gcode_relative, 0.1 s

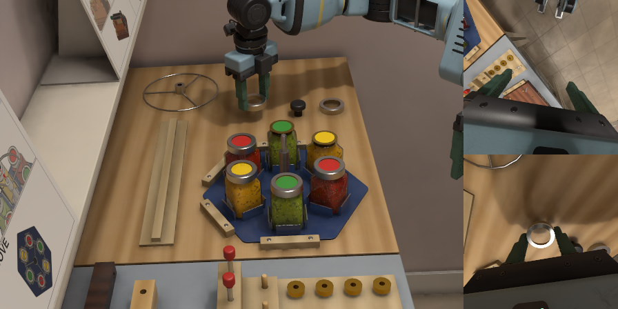R 253 -688 47, 0 0 -100, -100 -3 0, 53. L 431 -32 252, 0 0 -100, 0 100 0, 110. Base. Camera 1119 285 805, -52 -64 -57, -74 66 -6

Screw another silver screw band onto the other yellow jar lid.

T1 G91 G1 X3.3 Y16.9 Z12.4 A0.0 B0.0 C7.5 S43.9
